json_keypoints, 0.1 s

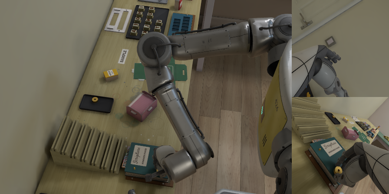R 407 32 54, 0 0 -100, 38 -93 0, 15, tips 16 35 134, 26 68 135, 6 66 134, -11 47 60. L 486 332 371, 79 -60 12, -61 -79 -2, 104, tips 9 10 133, 25 -112 135, 6 -113 135, -11 -113 131. Base. Camera 360 665 1176, 10 -64 -76, -98 -17 1
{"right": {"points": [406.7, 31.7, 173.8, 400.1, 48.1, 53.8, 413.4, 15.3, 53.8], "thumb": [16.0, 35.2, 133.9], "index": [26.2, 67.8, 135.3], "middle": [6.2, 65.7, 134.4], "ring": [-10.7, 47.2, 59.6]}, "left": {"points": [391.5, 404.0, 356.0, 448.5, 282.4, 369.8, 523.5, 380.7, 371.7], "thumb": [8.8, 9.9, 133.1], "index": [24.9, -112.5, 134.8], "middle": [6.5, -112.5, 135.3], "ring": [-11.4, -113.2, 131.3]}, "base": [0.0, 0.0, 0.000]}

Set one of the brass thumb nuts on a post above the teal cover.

{"right": {"points": [406.8, 32.5, 171.5, 403.0, 41.9, 51.5, 410.5, 23.1, 51.5], "thumb": [16.0, 50.1, 129.9], "index": [24.4, 57.7, 132.2], "middle": [6.1, 60.7, 132.4], "ring": [-10.6, 46.5, 60.0]}, "left": {"points": [391.4, 403.9, 356.0, 448.4, 282.3, 369.8, 523.4, 380.6, 371.9]}, "base": [-0.2, 0.0, 0.000]}
